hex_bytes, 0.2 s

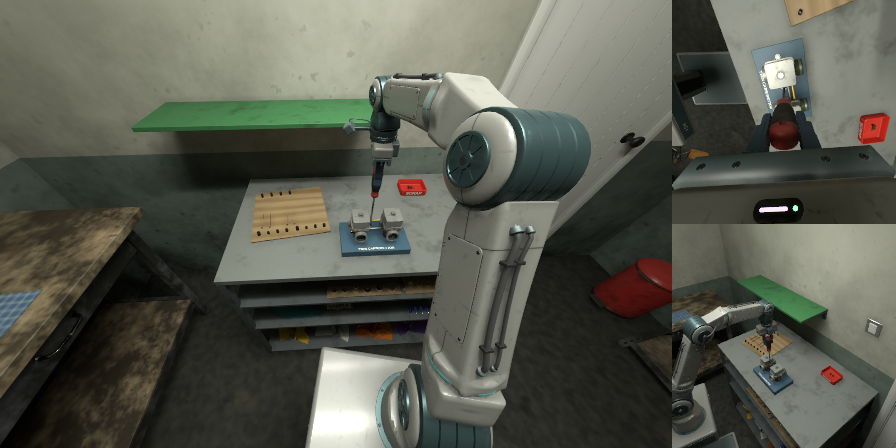R 121 382 558, 1 100 0, 7 0 100, 31. Camera 672, 0 72 69, 100 0 0

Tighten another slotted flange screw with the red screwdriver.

7FB8118018187FFD53CB2
